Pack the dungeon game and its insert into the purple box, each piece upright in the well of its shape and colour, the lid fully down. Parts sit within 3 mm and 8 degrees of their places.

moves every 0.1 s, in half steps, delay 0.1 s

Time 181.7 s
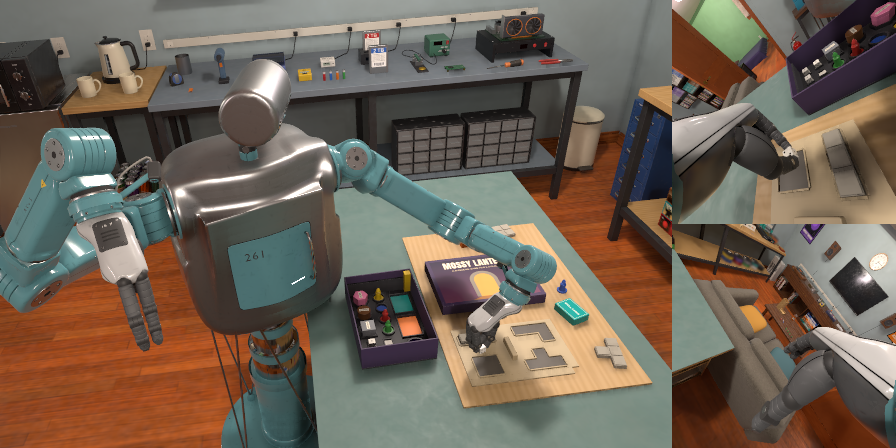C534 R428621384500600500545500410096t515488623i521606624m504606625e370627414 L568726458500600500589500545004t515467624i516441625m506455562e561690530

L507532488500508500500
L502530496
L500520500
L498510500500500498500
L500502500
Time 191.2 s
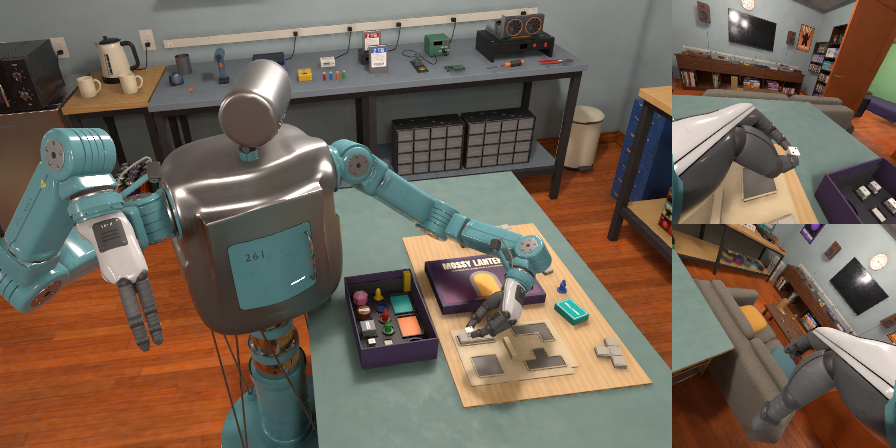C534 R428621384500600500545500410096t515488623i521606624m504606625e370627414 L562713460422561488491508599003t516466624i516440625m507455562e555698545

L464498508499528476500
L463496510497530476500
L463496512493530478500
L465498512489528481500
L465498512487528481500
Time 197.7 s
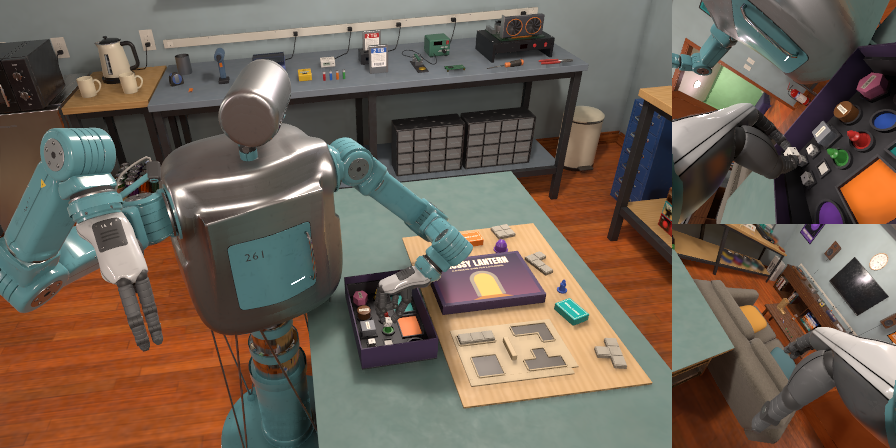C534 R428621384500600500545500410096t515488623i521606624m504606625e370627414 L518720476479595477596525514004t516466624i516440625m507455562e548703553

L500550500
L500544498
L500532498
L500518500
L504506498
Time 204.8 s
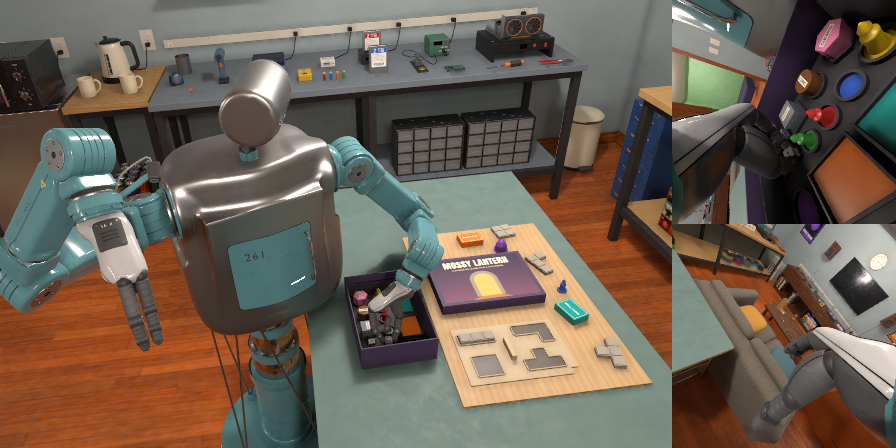C534 R428621384500600500545500410096t515488623i521606624m504606625e370627414 L517734476506591460599500516003t515467624i516441625m506457572e541705564

Lt501485495i502516494m500500497
Lm500500497
Lm500500497
hold
L500494498t502485495m500500497
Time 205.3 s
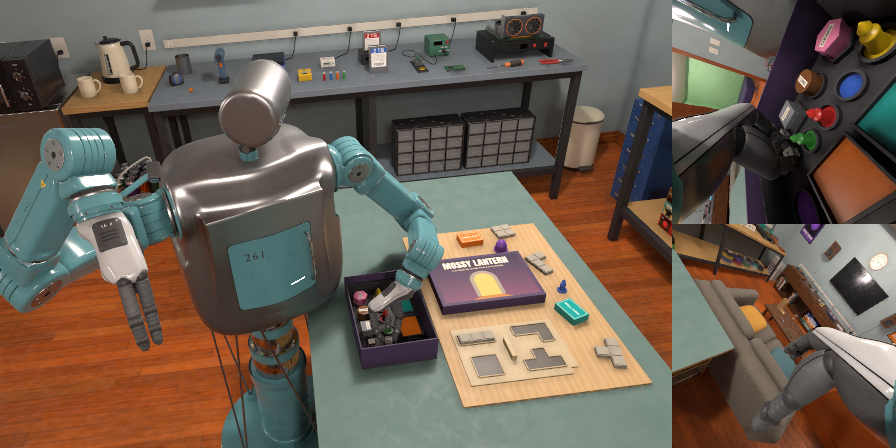C534 R428621384500600500545500410096t515488623i521606624m504606625e370627414 L517734476506591460599500516003t515467624i516442625m506456568e541705564

L500482498502500502500
L502476500506502508500m500500497
L504480500511504517500
L508484498516506525500
L508484498520508527500m500499498
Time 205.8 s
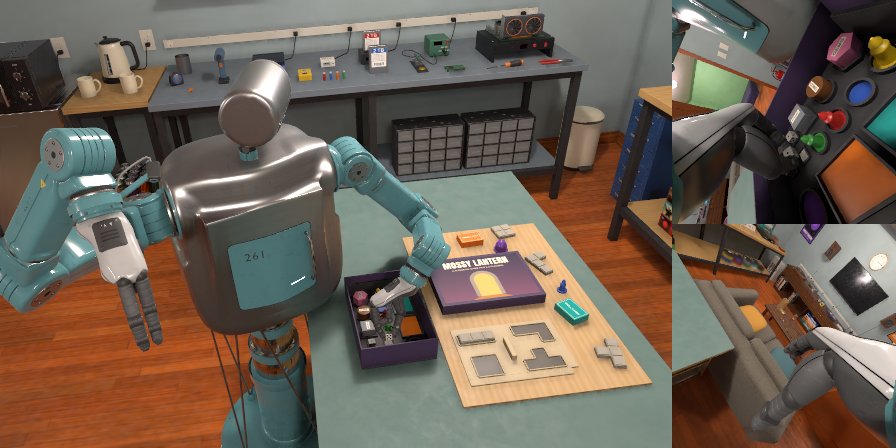C534 R428621384500600500545500410096t515488623i521606624m504606625e370627414 L517730476498594465599507514003t515467624i516442625m507456564e544704561

L506484498520508525500
L504488498515506521500
L502492498511502515500
hold
hold
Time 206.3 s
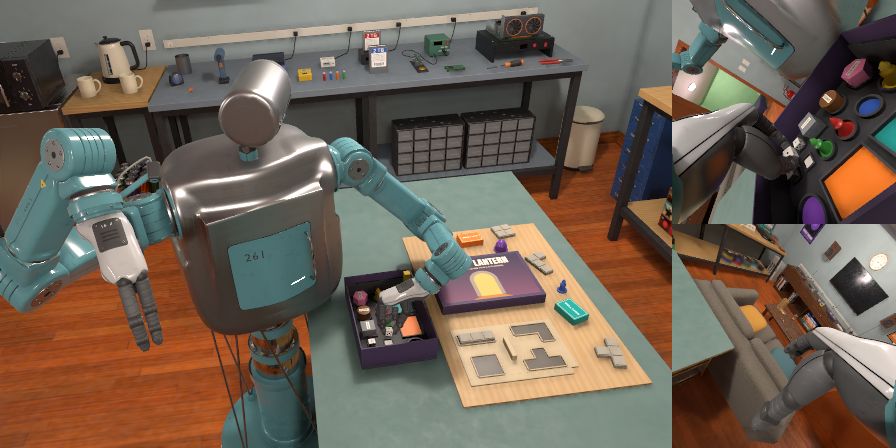C534 R428621384500600500545500410096t515488623i521606624m504606625e370627414 L517727476479595478596524512004t515467624i516442625m507455563e548704554

hold
L502520500500502500500
L502538500
L502534502
L502518502
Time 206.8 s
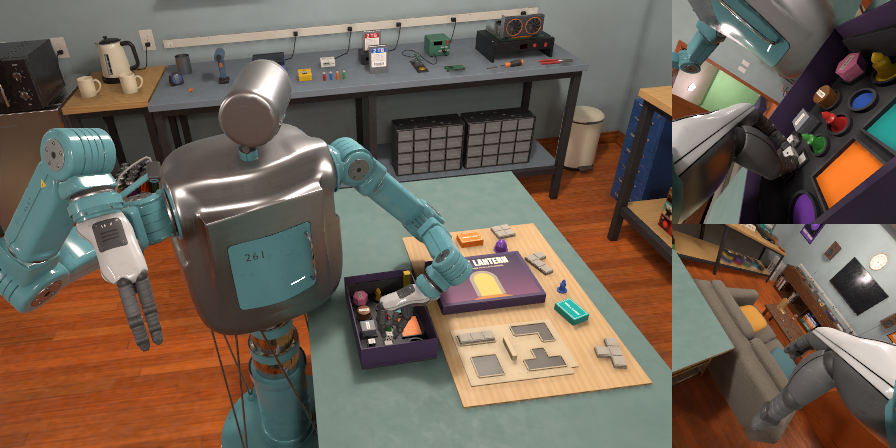C534 R428621384500600500545500410096t515488623i521606624m504606625e370627414 L518731476478595479596524511004t515467624i516442625m507455563e547705554

L502508504
L502502506
L500502502508500496500
L498502498513500489500
L498504494517500487500
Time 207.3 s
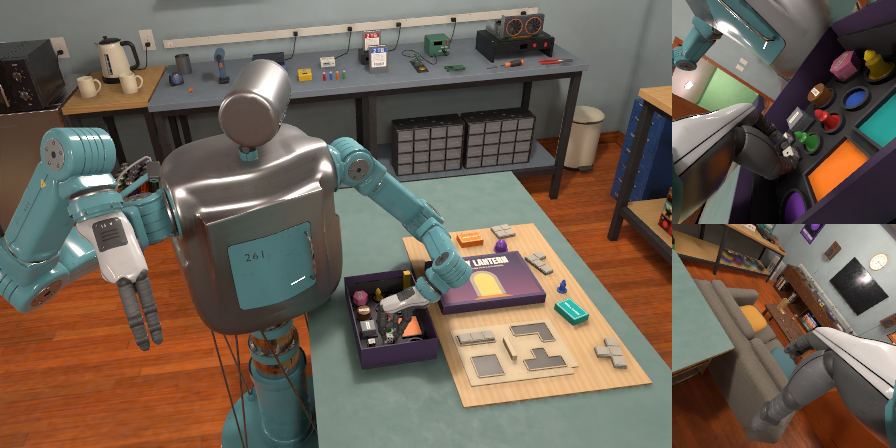C534 R428621384500600500545500410096t515488623i521606624m504606625e370627414 L518733477480596482597522511003t515467624i516442625m507455563e547705554

L498504494517500487500
L498504496517500487500
L496502496517500487500
L496500494517500487500
L496500494515500489500
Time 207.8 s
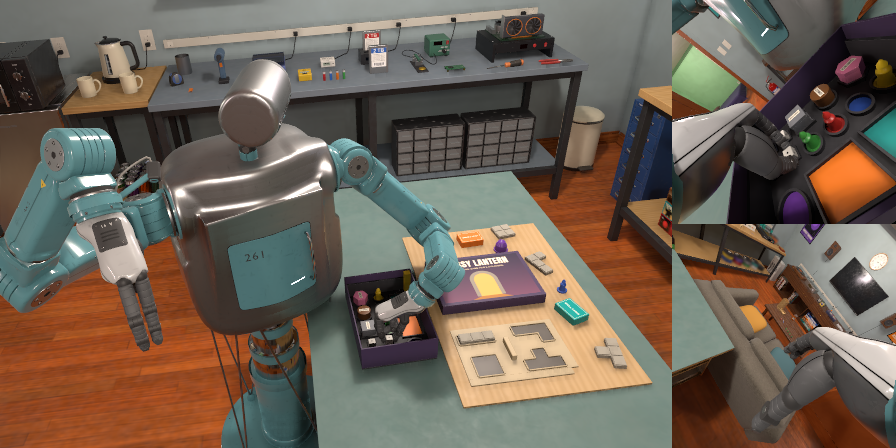C534 R428621384500600500545500410096t515488623i521606624m504606625e370627414 L517734476492600497599508514003t515467624i516441625m507455563e549704546

L498500496510500493500
hold
hold
Lt502489497i502512496
Lt501496499i501504499
Lt500501500i500499500
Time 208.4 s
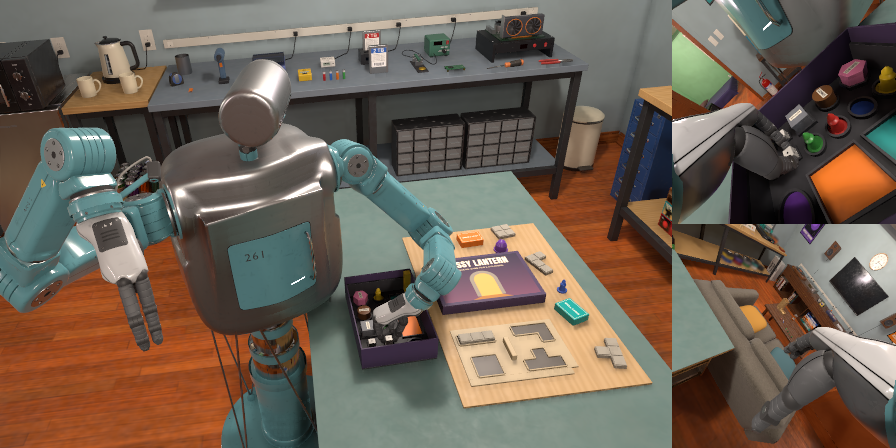C534 R428621384500600500545500410096t515488623i521606624m504606625e370627414 L517734476496600503599503514004t515467624i516441625m507455563e550704542

Lt500501500i500499500
Lt500501500i500498500
Lt500502500i500498500
Lt500505500i499494500m500500502
Li499494500
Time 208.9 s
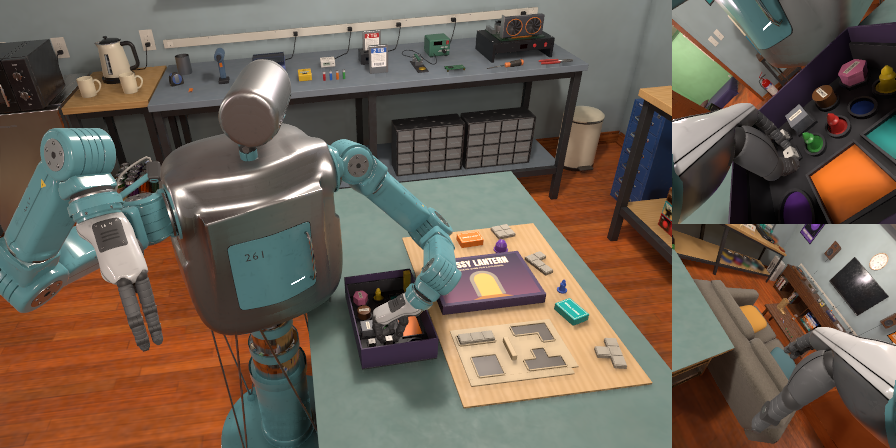C534 R428621384500600500545500410096t515488623i521606624m504606625e370627414 L517734476496600503599503514008t515470624i516439626m507455563e550704542

Lt500502500m500501507
Lm500501504
Lm500502505
Lm500501504
hold
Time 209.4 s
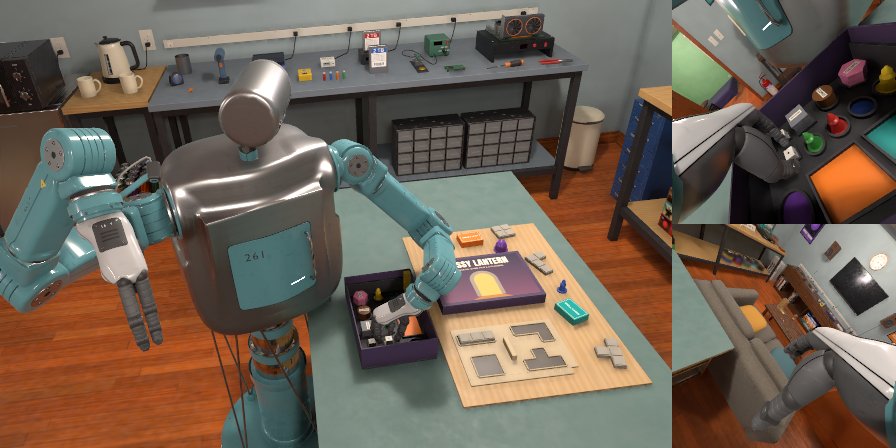C534 R428621384500600500545500410096t515488623i521606624m504606625e370627414 L517734476496600503599503514013t515473624i515433626m507457570e550704542

L498496500i500501500m500500502
L498488500m500499502
L500466500e503498492
L502444500e519482487
L500426500m499499501e535466482
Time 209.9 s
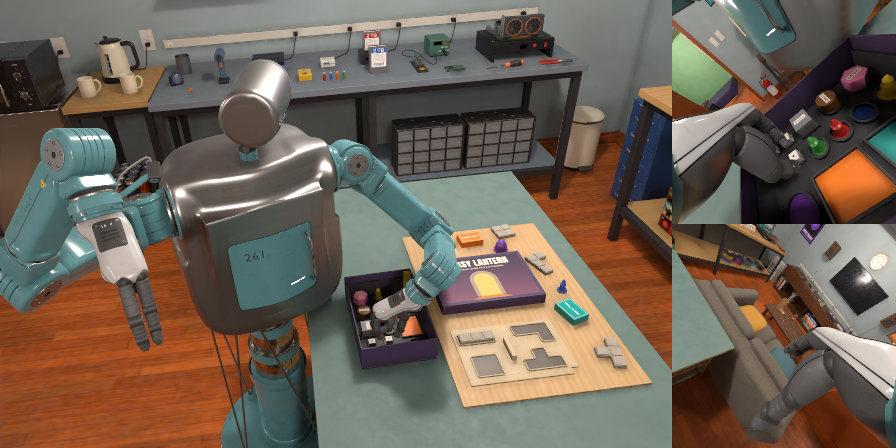C534 R428621384500600500545500410096t515488623i521606624m504606625e370627414 L517729476496600503599503514013t515473624i515433626m507457573e550704541

L500418500e543454479
L500426500e539454482
L500440500
L500464500
hold
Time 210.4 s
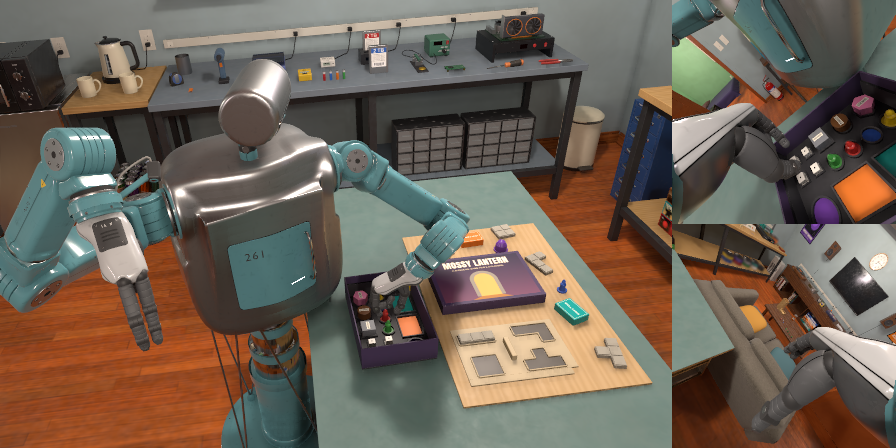C534 R428621384500600500545500410096t515488623i521606624m504606625e370627414 L517711476497600503599503514013t515473624i515433626m506456574e559694536

hold
hold
L512500493500490500500t500505500i500495500
L525500484500478500500t500507500i500493500
L535502478500468500500
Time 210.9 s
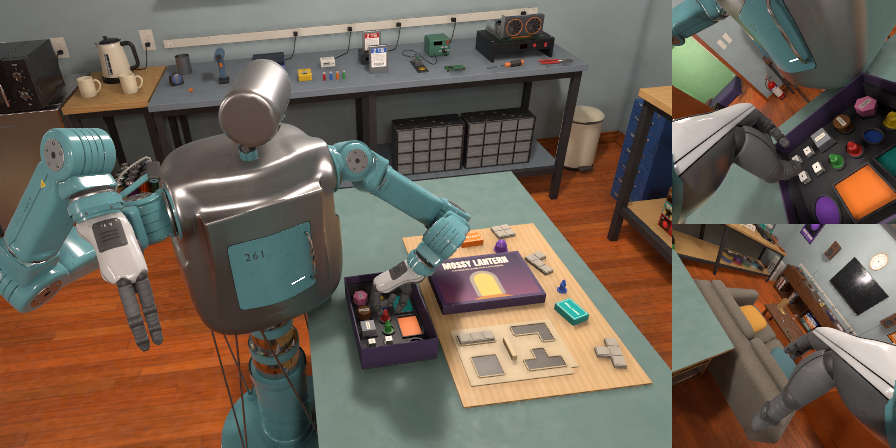C534 R428621384500600500545500410096t515488623i521606624m504606625e370627414 L519710475496600503598503519017t515476624i515431626m506456574e560693536

L539502476500464498500
L541502475500462498500
L543500475498462498500
L543500477498462500500
L541502479500462500500
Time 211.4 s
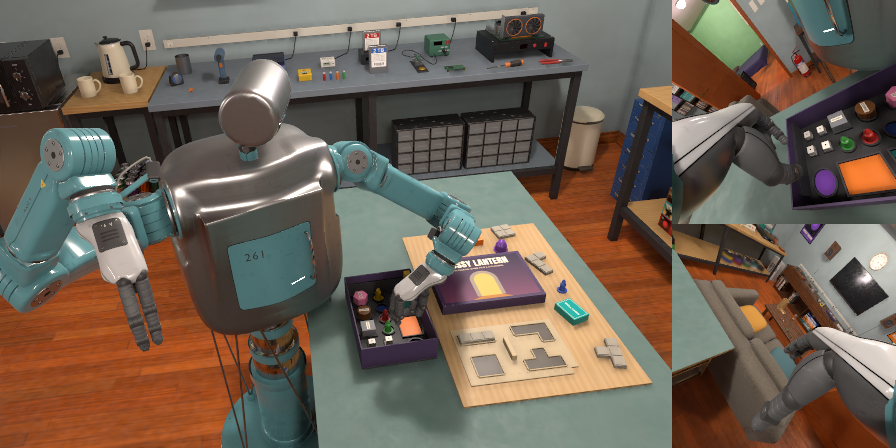C534 R428621384500600500545500410096t515488623i521606624m504606625e370627414 L529711468496600501587502550024t515480624i515426626m506456574e561691541

L543502481500462498500
L543500483500462498500
L543500487500462500500
L544500491498462500500
L546502493498462498500
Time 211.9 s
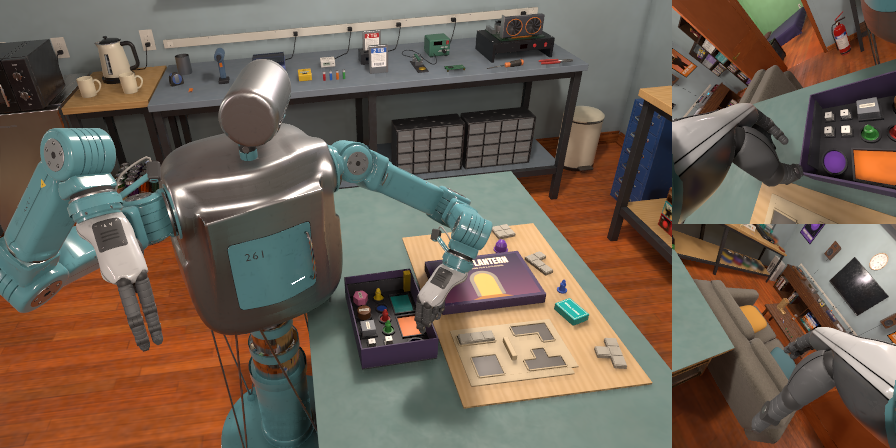C534 R428621384500600500545500410096t515488623i521606624m504606625e370627414 L540711464496600500565502576024t515480624i515426626m506456574e562689546

L546502495500462498500
L548502499500462498500
L550500503500462498500
L548502505500462500500
L547502507500462500500e495500522
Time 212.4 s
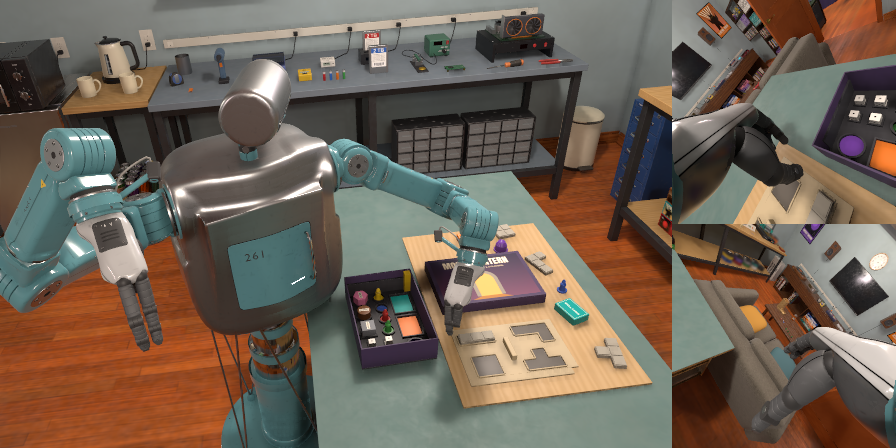C534 R428621384500600500545500411096t515488623i521606624m504606625e370627414 L553711464497600499535502594024t515480624i515426626m506456574e562687552

L545502509500462498500e493502520
L545500511500462498500
L549500515500462498500
L553500519502462500500
L553500521502462500500
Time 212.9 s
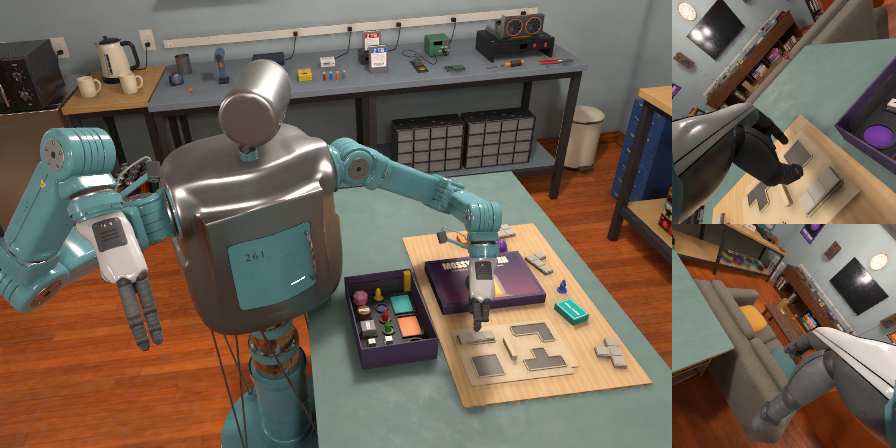C534 R428621384500600500545500411096t515488623i521606624m504606625e370627414 L566711467498600498500502600024t515480624i515426626m506456574e560687559

L552502525500462498500
L548502529500462498500
L544500529500464498500
L529500518502476500500
hold
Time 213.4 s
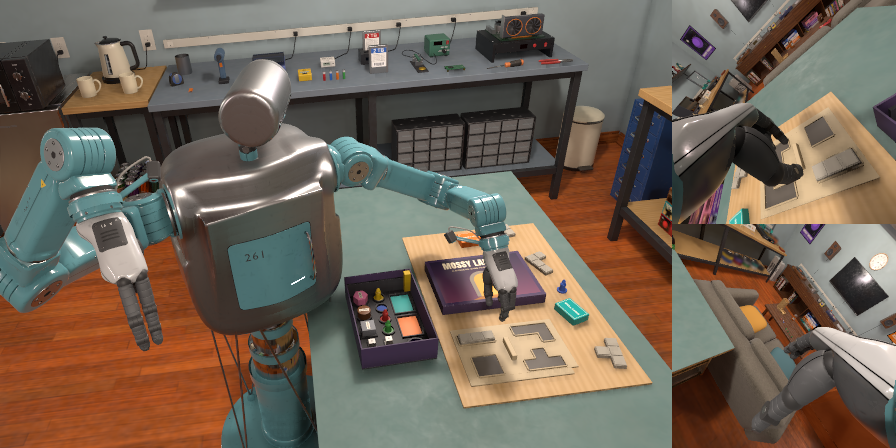C534 R428621384500600500545500411096t515488623i521606624m504606625e370627414 L578712474499600498468502595024t515480624i515426626m506456574e558687564

hold
hold
hold
L519502513500486498500
L536502528500470498500
L542502537500462500500
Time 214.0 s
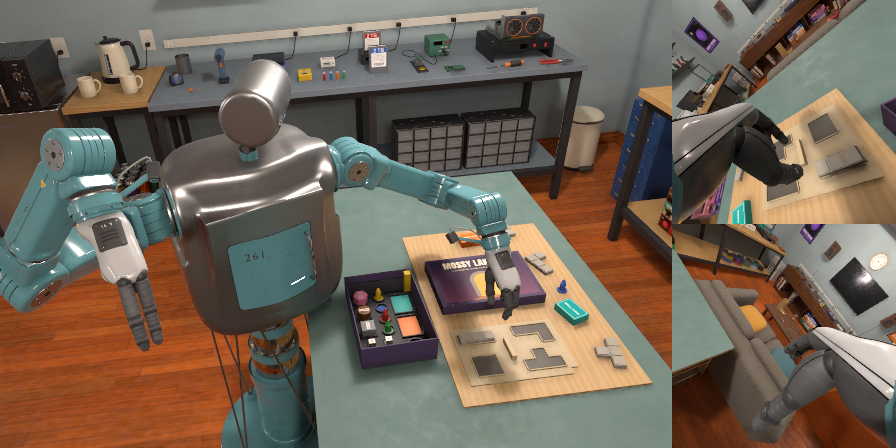C534 R428621384500600500545500410096t515488623i521606624m504606625e370627414 L580712475499600498463501593024t515480624i515426626m506456574e558687565

L543500539500462500500
L543502539500462500500
L541502544502462500500
L539502548502460500500
L537500550502460500500
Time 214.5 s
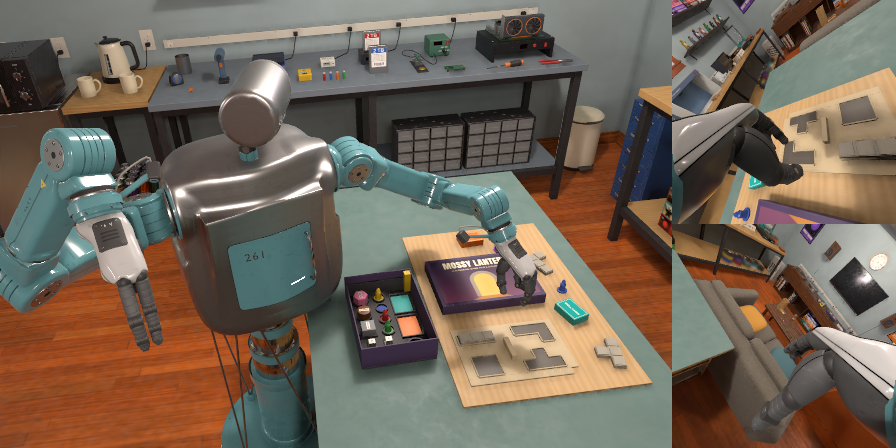C534 R428621384500600500545500411096t515488623i521606624m504606625e370627414 L591712485499600498434501575024t515480624i515426626m506456574e554690569

L535500552502462500500
L533500552502462498500
L533502552502462498500
L533502554502462500500
L533502554500462500500
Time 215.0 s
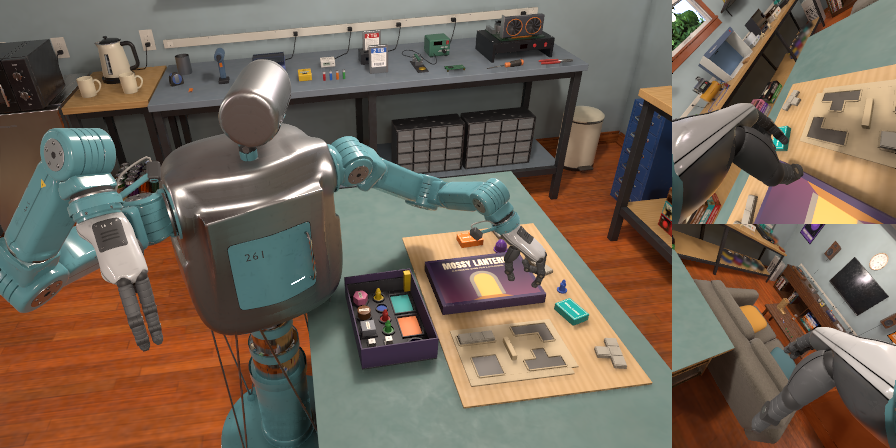C534 R428621384500600500545500410096t515488623i521606624m504606625e370627414 L600712499500600499412501547024t515480624i515426626m506456574e550693572

L534500556500462500500
L534500558502462500500
L536502560502462500500
L536502562502462500500
L536500562502462500500
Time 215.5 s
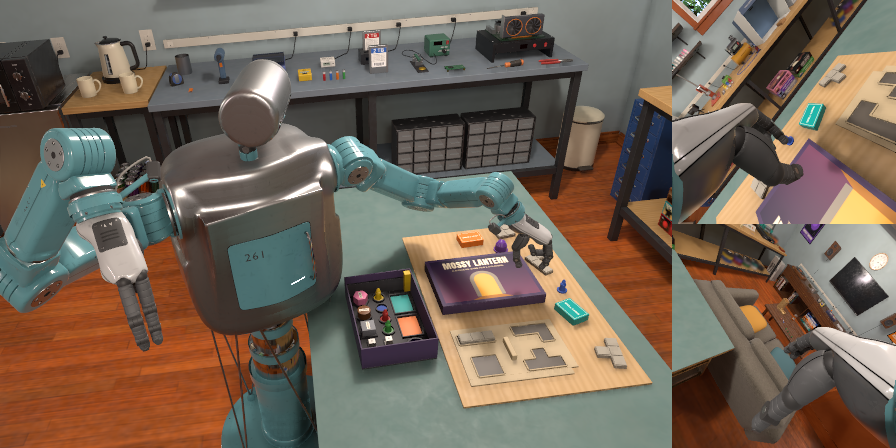C534 R428621384500600500545500410096t515488623i521606624m504606625e370627414 L609713514500600499401500514024t515480624i515426626m506456574e547694573

L536500562502462500500
L536500564502462500500
L538500564502462500500
L536502560502462500500
L531508552500464500500
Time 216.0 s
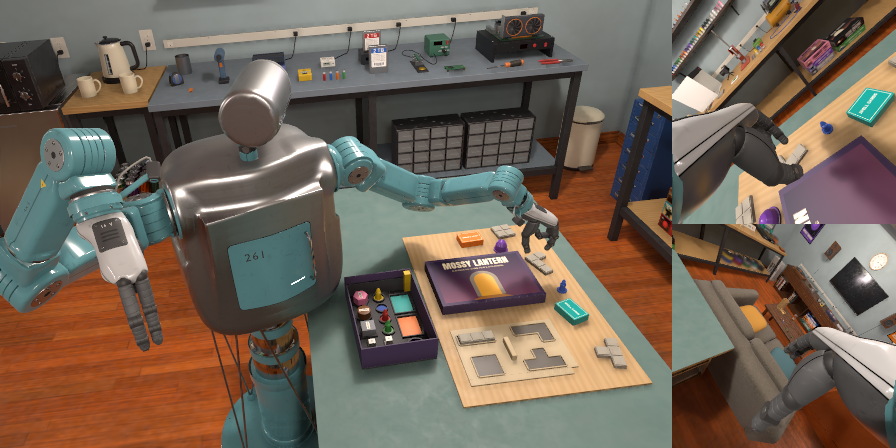C534 R428621384500600500545500411096t515488623i521606624m504606625e370627414 L619713531500600500402500479024t515480624i515426626m506456574e547694573

L525518545500468498500
L518534531502480498500e494502504
L509544519
L505532510
hold
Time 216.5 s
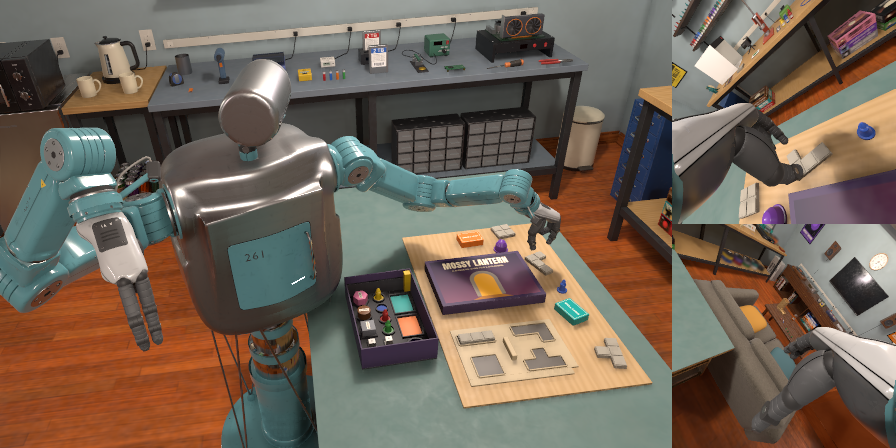C534 R428621384500600500545500411096t515488623i521606624m504606625e370627414 L625719541500600500409500458024t515480624i515426626m506456574e547695573

hold
hold
L500522498
L502542498498498500500
L502550500498496500500
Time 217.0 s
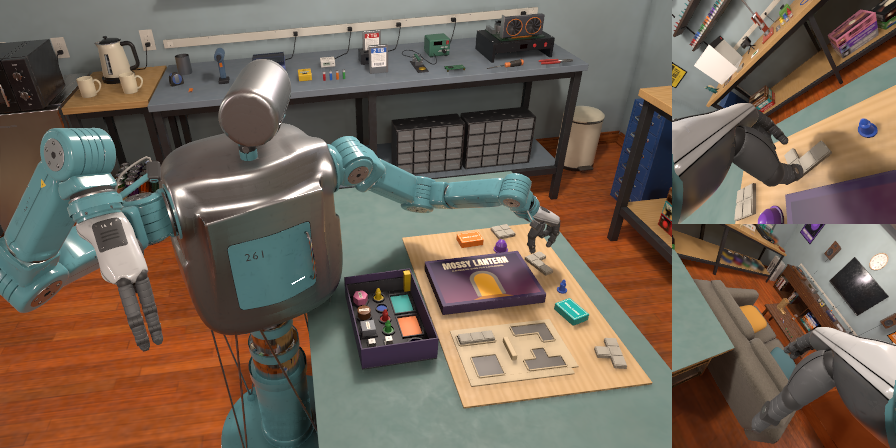C534 R428621384500600500545500410096t515488623i521606624m504606625e370627414 L625722541500600500409500458024t515480624i515426626m506456574e546696573

L500546500
L500542500
L500534500
L500522500
hold
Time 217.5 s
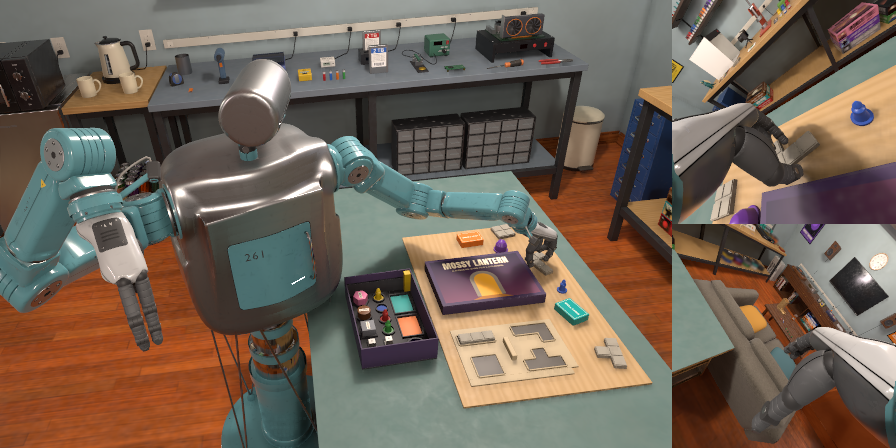C534 R428621384500600500545500410096t515488623i521606624m504606625e370627414 L625733541500600500410500457024t515480624i515426626m506456574e543699572

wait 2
L500502500
L500500500t500497500i500503500
Lt500491500i500509500
Lt500497500i500503500
Lt501493499i501508498m500500499
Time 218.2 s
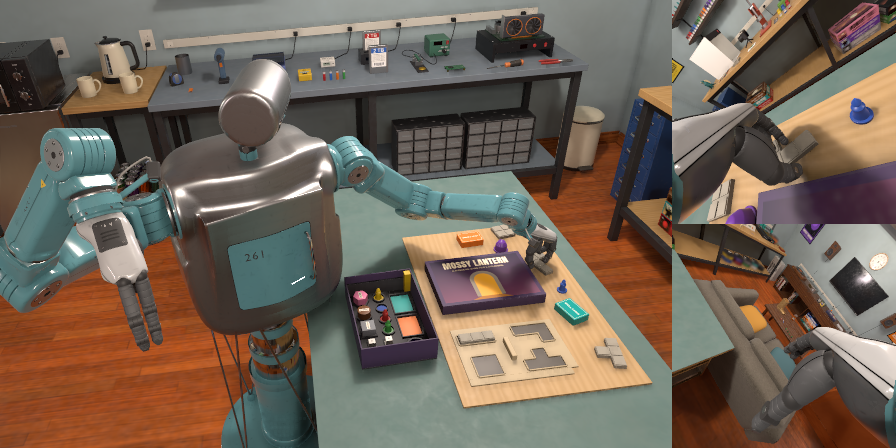C534 R428621384500600500545500410096t515488623i521606624m504606625e370627414 L625734541500600500410500457019t515477624i515429626m506456574e543700571

Lt501488497i502513496m500500497
Lt501487497i501513497
Lm500500497
Lm500500497
Lt501489497m500500497
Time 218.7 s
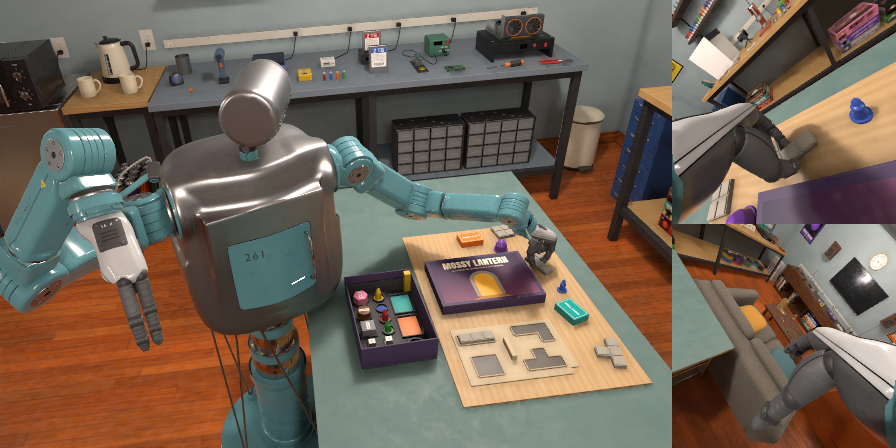C534 R428621384500600500545500410096t515488623i521606624m504606625e370627414 L625734541500600500410500457011t515471624i515435625m506456571e543700571

Lm500500497
Li502511497m500500497
hold
Lm500500497
hold
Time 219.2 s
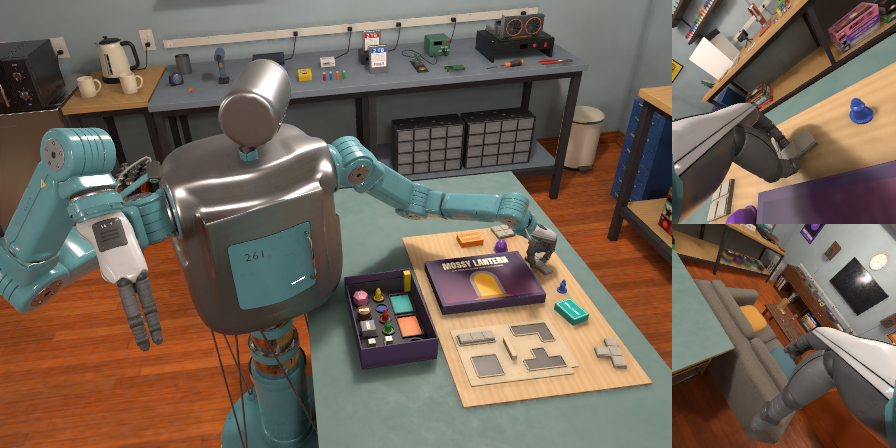C534 R428621384500600500545500410096t515488623i521606624m504606625e370627414 L625734541500600500410500457011t515471624i516435625m506456566e543700571

L500484500
L500454500m500499498
L498432494500502500500
L493428486500506500500e522476507
L491442479500514500500
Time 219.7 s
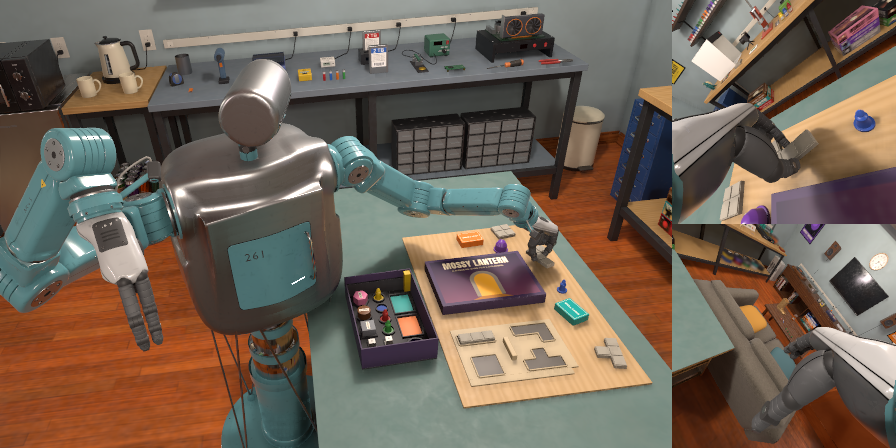C534 R428621384500600500545500410096t515488623i521606624m504606625e370627414 L625726541500600500410500457011t515471624i516435625m506455563e545698572

L490466473500528498500
L488484467498536498500
L486496463498538498500
L483500459498540498500
L483500457498540498500
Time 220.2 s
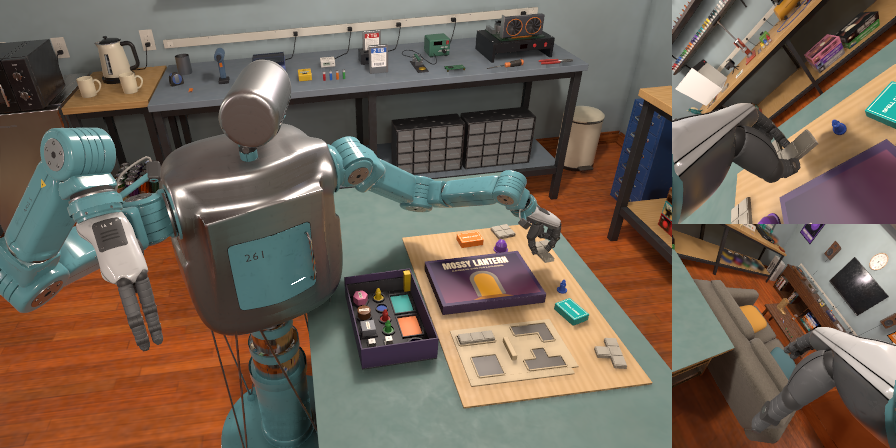C534 R428621384500600500545500410096t515488623i521606624m504606625e370627414 L622718533502600499402501480011t515471624i516435625m506455562e545695574

L481500457498538496500
L481500457498538496500
L483500457498540498500
L485500457498540498500
L485500457498538498500
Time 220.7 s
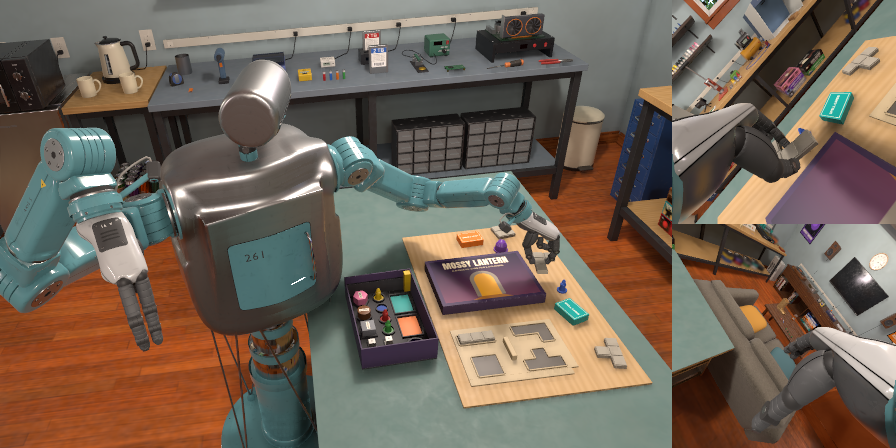C534 R428621384500600500545500410096t515488623i521606624m504606625e370627414 L618718522503600497401504516011t515471624i516435625m506455562e543696576

L483500457498538498500e502490508
L483500459496540498500
L483498459496540498500
L483500459496538500500
L485500459496538500500
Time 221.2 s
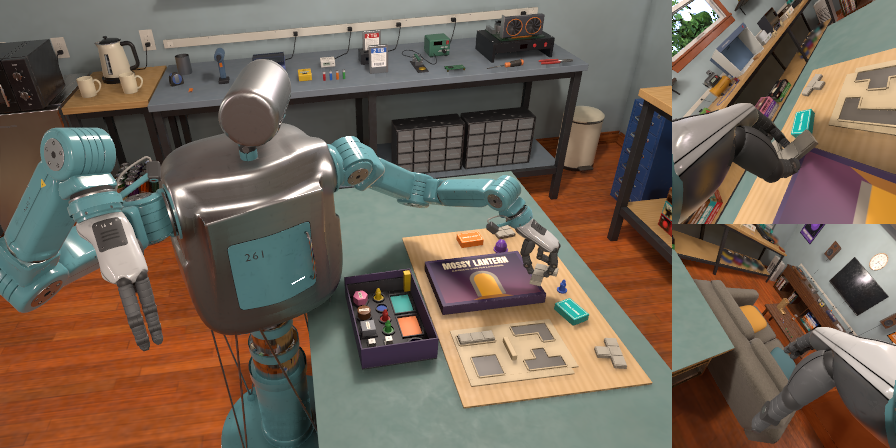C534 R428621384500600500545500411096t515488623i521606624m504606625e370627414 L613718510504600493413506550011t515471624i516435625m506455562e545694577

L485500459496538498500
L483498457496540498500
L483500457498540500500
L485498457496538500500
L485500459496538500500
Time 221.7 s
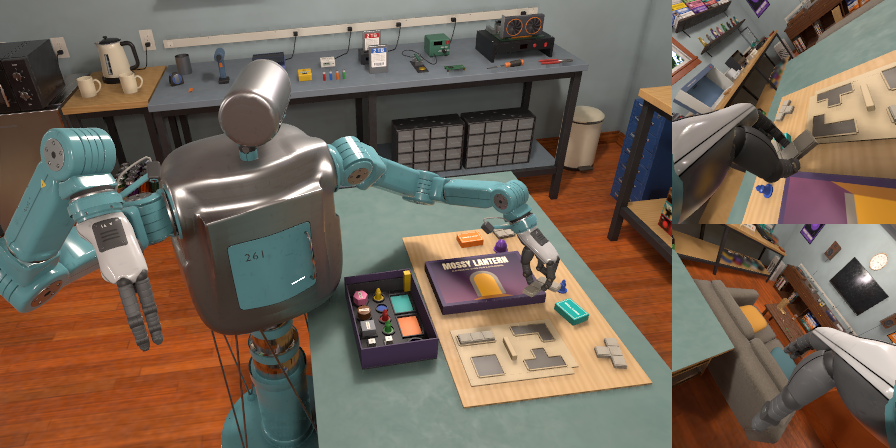C534 R428621384500600500545500410096t515488623i521606624m504606625e370627414 L610718500502599490434509574011t515471624i516435625m506455562e549691575

L483500459496538500500
L483500459496538500500
L483500457496540500500
L485500459496540500500
L486502461496538502500
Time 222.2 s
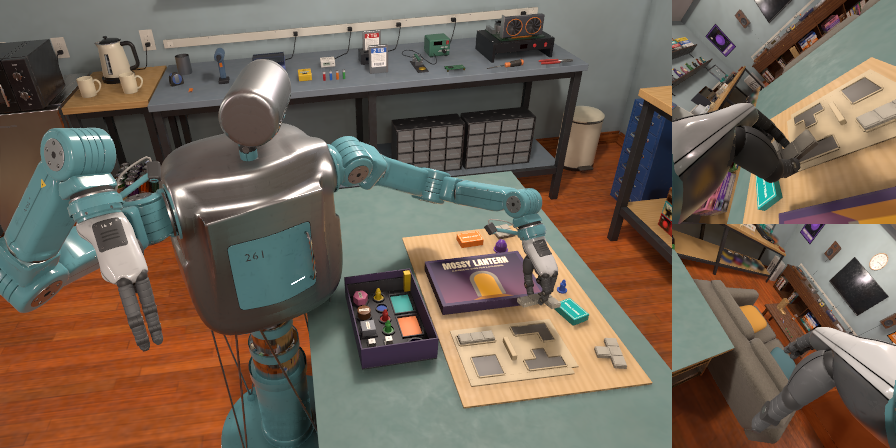C534 R428621384500600500545500410096t515488623i521606624m504606625e370627414 L605718488497599487467511594011t515471624i516435625m506455562e555687570

L488510467498532502500
L491524477498522500500
L493526486
hold
L498502498500500500500
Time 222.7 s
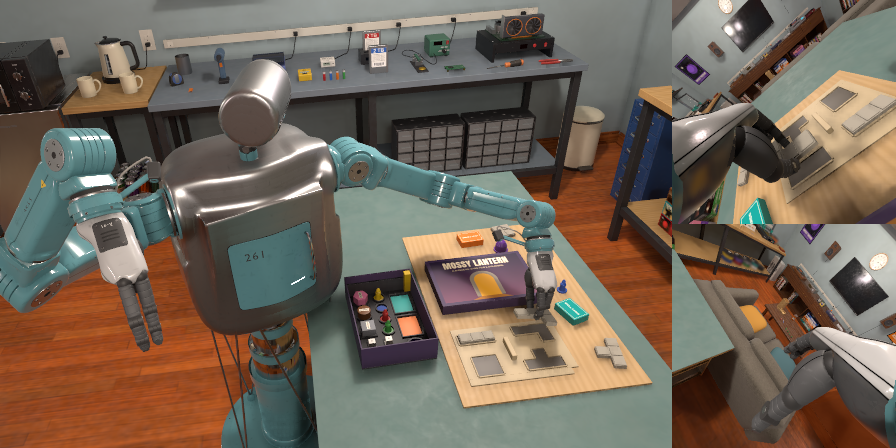C534 R428621384500600500545500410096t515488623i521606624m504606625e370627414 L602722480493599486490513599011t515471624i516435625m506455562e559686564

L500500500
hold
L500504502
L500518502498500500500
L500534504496498500500
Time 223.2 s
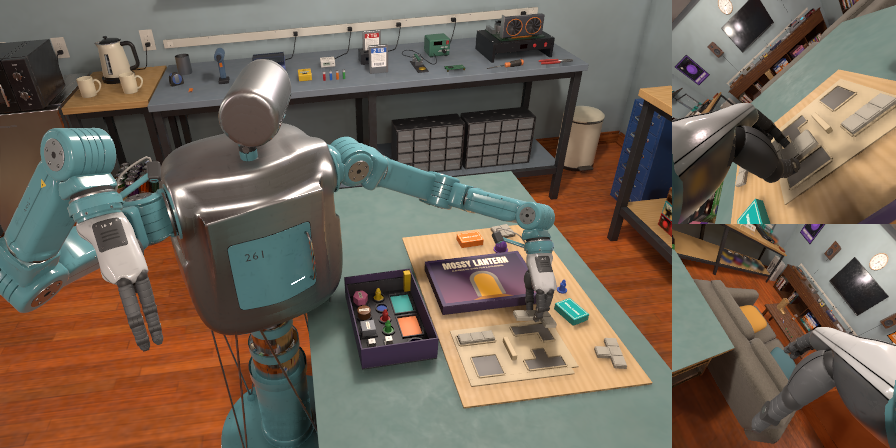C534 R428621384500600500545500410096t515488623i521606624m504606625e370627414 L602723480493599486490513599011t515471624i516435625m506455562e559687563

L502542502
L502538500
L500526500
L500514500
L500506502
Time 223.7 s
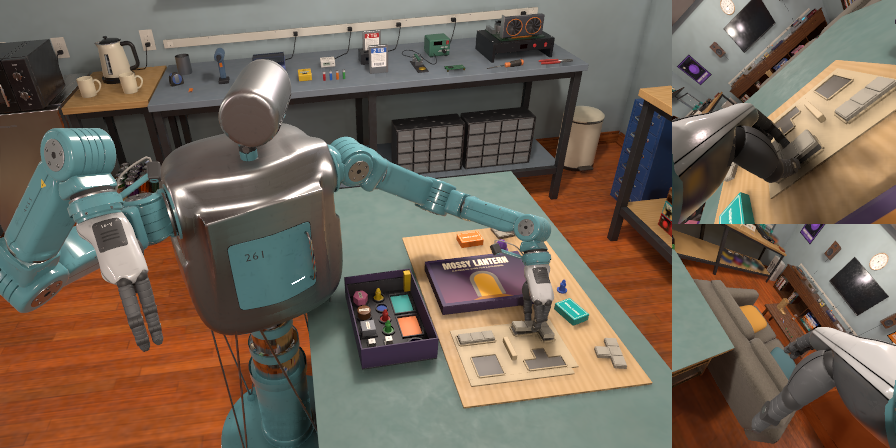C534 R428621384500600500545500410096t515488623i521606624m504606625e370627414 L602732481493599485489515598011t515471624i516435625m506455562e556691563

hold
L502500504
L506502506
L504504504506500498500
L500504498514500493500
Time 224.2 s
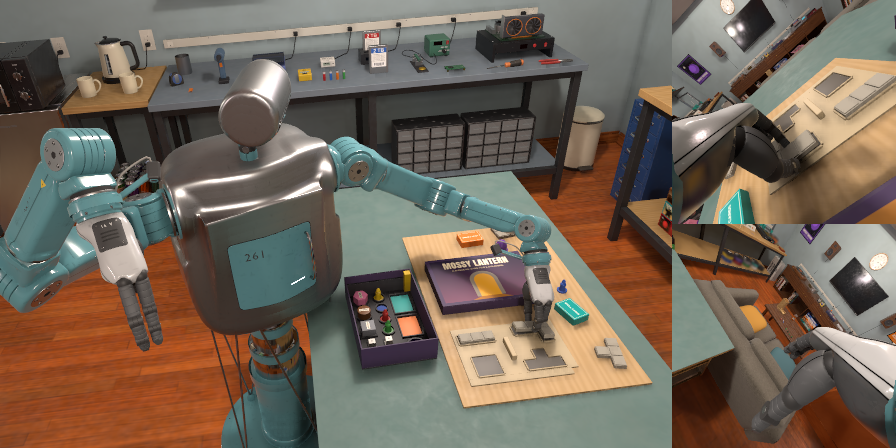C534 R428621384500600500545500410096t515488623i521606624m504606625e370627414 L603732481493599485489514598011t516471624i516435625m506455562e556691563

L496504496517500491500
L498504496517500491500
L500502496510500493500
hold
hold
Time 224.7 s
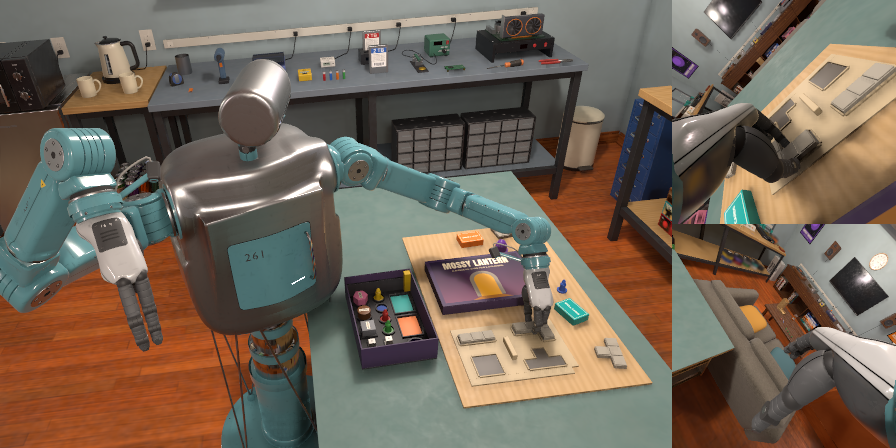C534 R428621384500600500545500410096t515488623i521606624m504606625e370627414 L603733481500600497490503599011t516471624i516435625m506455562e558688562

hold
Lt500495499i500506499
Lt500499500i500501500
Lt500501500i500499500
L500502500t500501500i500498500
Lt500502500i500497500
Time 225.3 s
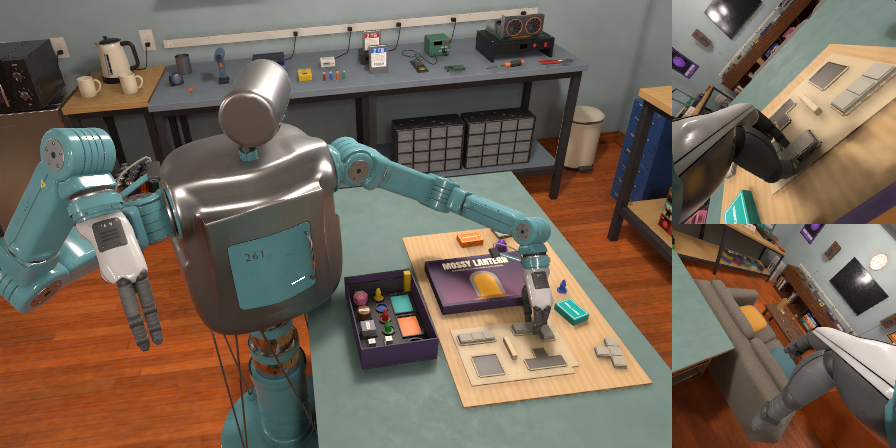C534 R428621384500600500545500410096t515488623i521606624m504606625e370627414 L603733481500600497490503599013t515473624i516434625m506455562e558688562

Lt500502500i500497500
Lt500506500i500494500m500501504
Lt500506500m500502507
Lm500501508
Lm500500506
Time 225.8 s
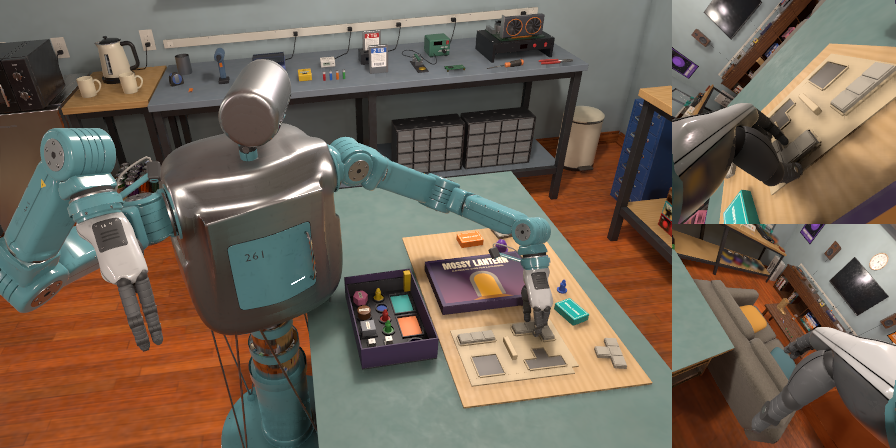C534 R428621384500600500545500410096t515488623i521606624m504606625e370627414 L603733481500600497490503599022t515479624i515428625m506457568e558688562

Lm500500505
Lm500500503
L500498500
L500494500
L500478500
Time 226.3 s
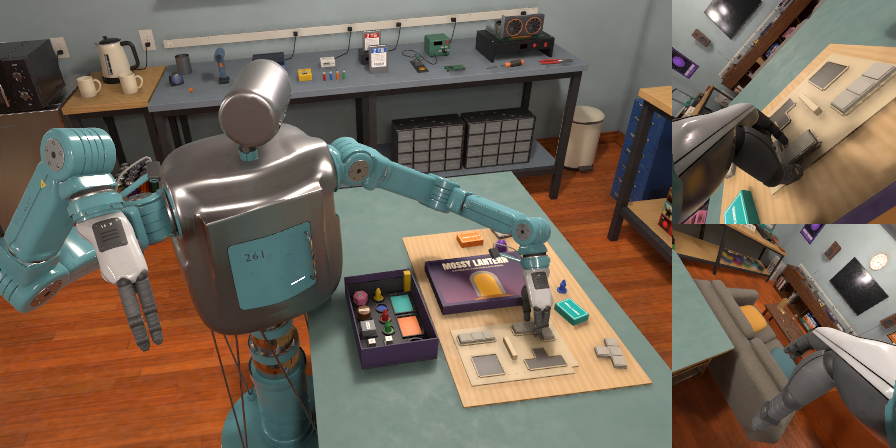C534 R428621384500600500545500410096t515488623i521606624m504606625e370627414 L603733481500600497490503599023t515480624i515427625m506457574e558688562

L500452500
L506438498500496500500t500506500i500493500
L513440491502490500500t500512500i500488500
L521454487500480500500t500513500i500487500
L525474484500472502500
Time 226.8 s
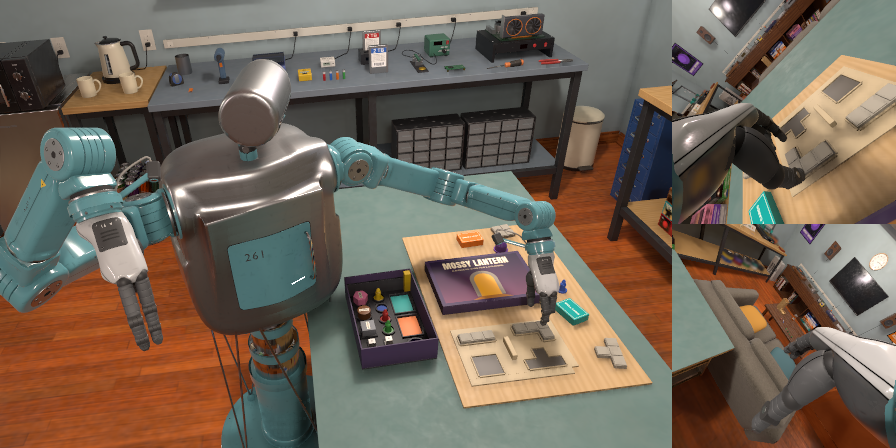C534 R428621384500600500545500410096t515488623i521606624m504606625e370627414 L605720480500600497485503599036t515488624i515418625m506457574e561683562

L529490482500466502500
L533496482502462500500
L533498480502462498500
L535500478500462498500
L535500478500462500500
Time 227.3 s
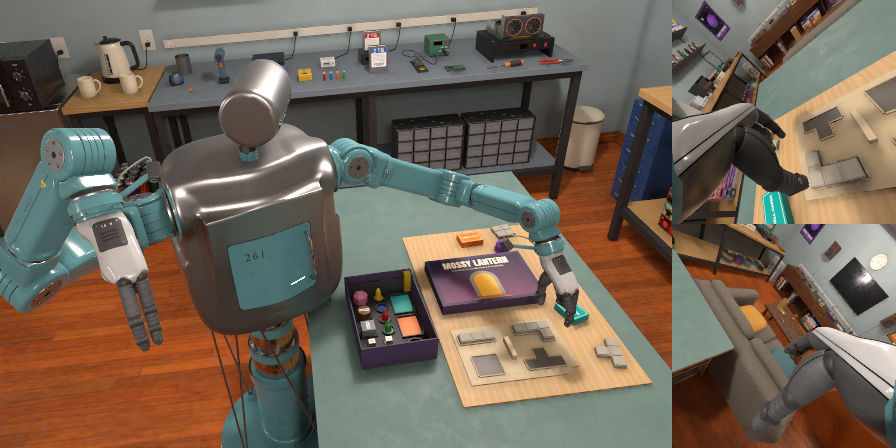C534 R428621384500600500545500410096t515488623i521606624m504606625e370627414 L612718475500600498454502589045t515494624i515412625m506457574e564682558

L535500478500464500500
L535500480500464500500
L535500480500462500500
L535500480502462500500
L535500480502462500500
